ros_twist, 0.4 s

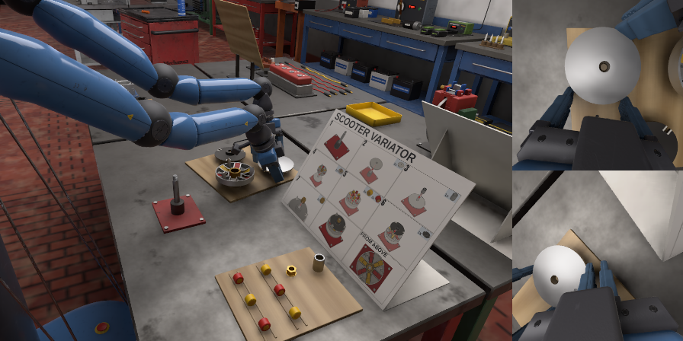R 678 129 32, 42 11 -90, -20 -96 -21, 12. L 681 256 33, 7 -32 -94, -98 -19 -1, 80. Base. Camera 355 -810 599, 23 84 -49, 97 -24 4

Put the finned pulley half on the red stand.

right_twist: {linear: {x: 0.001, y: 0.000, z: 0.046}, angular: {x: 0.00, y: 0.00, z: 0.00}}
right_gripper: {position: 0.014}
left_twist: {linear: {x: 0.002, y: 0.001, z: 0.045}, angular: {x: 0.00, y: 0.00, z: 0.00}}
left_gripper: {position: 0.077}
cmd_vel: {linear: {x: 0.000, y: 0.000}, angular: {z: 0.000}}
